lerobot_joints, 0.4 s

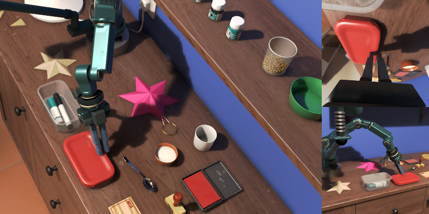R joints 33 52 67 24 39 -48, 400 -228 838, 48 0 -87, 0 100 0, 11. Camera 994 -581 1932, -46 42 -78, 53 84 13
{"j1.pos": 32.5, "j2.pos": 51.6, "j3.pos": 67.1, "j4.pos": 24.3, "j5.pos": 38.8, "j6.pos": -48.5, "grip.pos": 13}

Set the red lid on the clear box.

{"j1.pos": 32.9, "j2.pos": 37.3, "j3.pos": 74.4, "j4.pos": 20.7, "j5.pos": 45.8, "j6.pos": -45.1, "grip.pos": 8}
